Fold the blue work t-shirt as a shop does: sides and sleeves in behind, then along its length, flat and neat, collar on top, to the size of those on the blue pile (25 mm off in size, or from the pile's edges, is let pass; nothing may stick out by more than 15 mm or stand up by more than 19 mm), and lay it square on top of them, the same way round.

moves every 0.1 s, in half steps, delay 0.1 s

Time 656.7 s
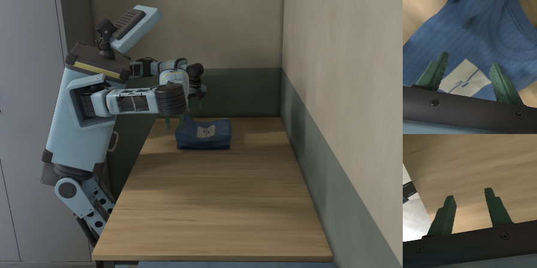C520 R468650687500600509600500495044e472595604 L486668810496600503584502554063e419615842

L468508519503464503500
L468506519503464503500
L468508519503464503500
L470506518501464503496
L468508519501464503500
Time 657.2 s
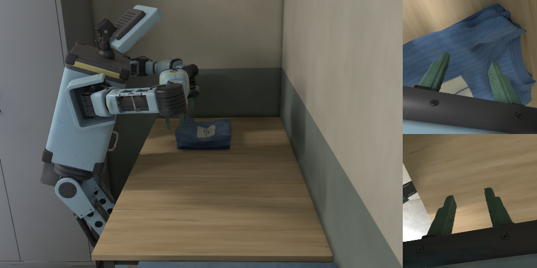C520 R468650687500600509600500495044e472595604 L477670815492600503561502579055e412614846

L468508519503464503500
L468506519503464503500
L468506519503462503497
L469508517501462503500
L469508517501464503500
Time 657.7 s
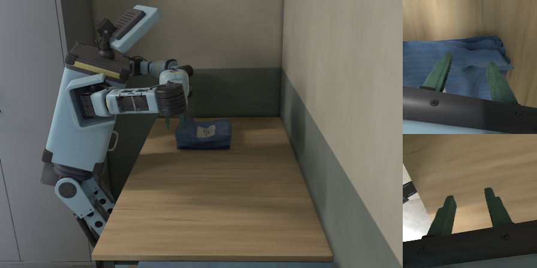C520 R468650687500600509600500495044e472595604 L468672820488599502529501596052e404614849

L468506519503464503500
L470506518503466503500
L483504510502480501500
L494502504500494500497
L499500502500500500497
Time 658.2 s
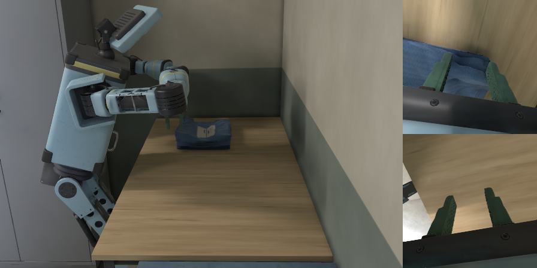C520 R468650687500600509600500495044e472595604 L462674824486599501503500600052e397613850

hold
hold
hold
L524508506501500494488
L547518512500500485475
L557524514499500482500
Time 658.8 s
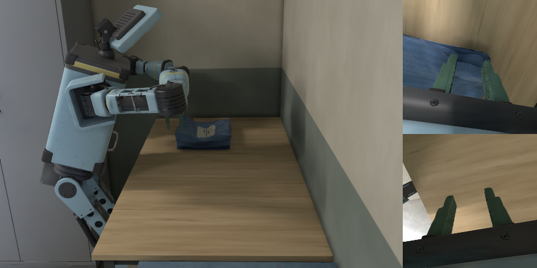C520 R468650687500600509600500495044e472595604 L465675825490599501503500600030e397614850

L553524513499500482500
L532530507e510502498
L507534503500500496500
L494536499
L487534501
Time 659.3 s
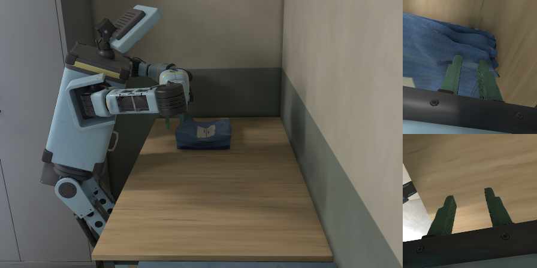C520 R468650687500600509600500495044e472595604 L474683827500600500503500600024e401615849

L485532500
L487526501
L491516500
hold
hold
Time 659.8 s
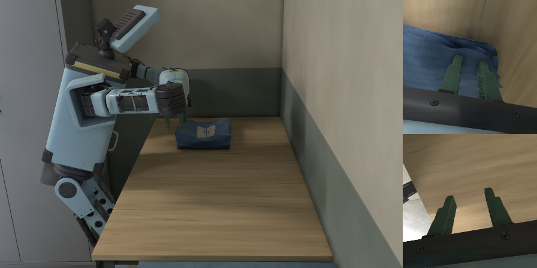C520 R468650687500600509600500495044e472595604 L471689827500600500503500600024e399617850

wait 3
L499504502
L497508501
L498512499
L498512499
L497512501
L497510501
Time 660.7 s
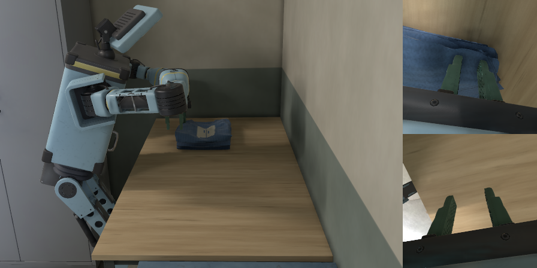C520 R468650687500600509600500495044e472595604 L470691827500600500503500600024e398617850

hold
L498508499
hold
L498510499
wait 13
L499488502
L499470502
L500454500
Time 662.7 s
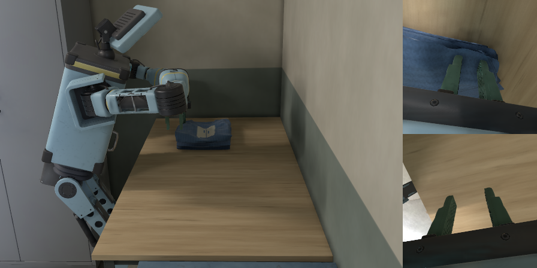C520 R468650687500600509600500495044e472595604 L470691827500600500503500600024e398617850

L500444496
L500458476
L500484454500500500503
L502496442
L502496440
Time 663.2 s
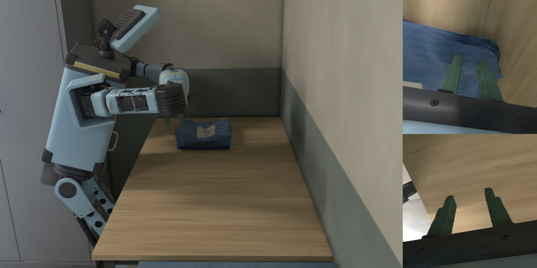C520 R468650687500600509600500495044e472595604 L470681822500600500503500600027e398615850

L501496444
L501500448
L501514468
L501530487
L498538499
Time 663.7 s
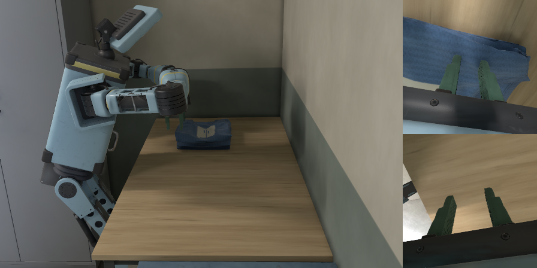C520 R468650687500600509600500495044e472595604 L470681809500600500503500600027e404618848

L496536500e503504499
L496532500
L497526501
L497516501
hold
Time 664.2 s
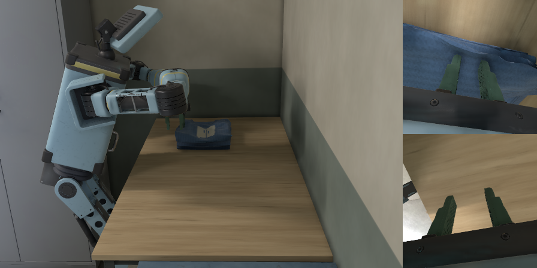C520 R468650687500600509600500495044e472595604 L470690808500600500503500600027e404620848

hold
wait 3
L498506499
L498508499
L500508500
L500508500
